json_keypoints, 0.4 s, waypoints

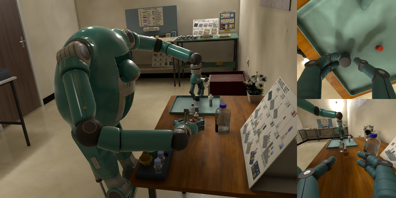R 448 -92 110, 2 99 -15, 100 -2 0, 51, tips 0 -35 145, 12 34 147, -12 33 147. L 395 434 33, 0 1 -100, -47 -88 -1, 34, tips 0 26 145, 12 -25 147, -12 -25 147. Base. Camera 627 -1092 587, -32 88 -34, 95 31 -8
{"right": {"points": [445.5, -210.5, 128.6, 412.0, -91.3, 110.3, 483.2, -92.6, 110.0], "thumb": [0.0, -34.7, 145.0], "index": [11.5, 33.7, 146.8], "middle": [-11.5, 33.5, 146.5]}, "left": {"points": [394.2, 433.0, 153.1, 381.9, 409.8, 32.9, 407.5, 457.5, 33.2], "thumb": [0.0, 26.1, 145.4], "index": [11.5, -25.1, 146.6], "middle": [-11.5, -25.2, 146.7]}, "base": [0.0, 0.0, 0.000]}

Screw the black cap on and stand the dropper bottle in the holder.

{"right": {"points": [445.6, -210.4, 128.3, 412.0, -91.2, 110.0, 483.4, -92.4, 109.7], "thumb": [0.0, -34.1, 145.1], "index": [11.5, 33.5, 146.7], "middle": [-11.5, 33.2, 146.5]}, "left": {"points": [394.2, 433.0, 153.2, 384.7, 415.1, 33.1, 404.7, 452.2, 33.4], "thumb": [0.0, 19.1, 145.4], "index": [11.5, -18.3, 146.6], "middle": [-11.5, -18.5, 146.7]}, "base": [0.1, 0.0, 0.000]}
